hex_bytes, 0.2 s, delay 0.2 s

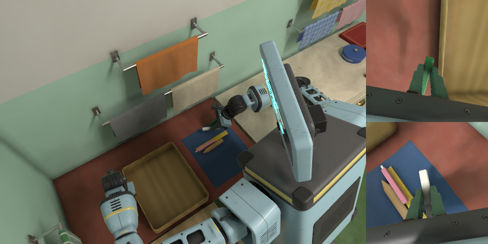R 116 1162 739, -55 83 -7, -12 0 99, 15. L -277 1105 340, 1 100 0, 95 -1 31, 15. Base. Camera 1220, -3 83 55, 100 3 0

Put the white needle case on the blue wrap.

74B77F7DF8D78016AFED9800800800800800800EE0800800800
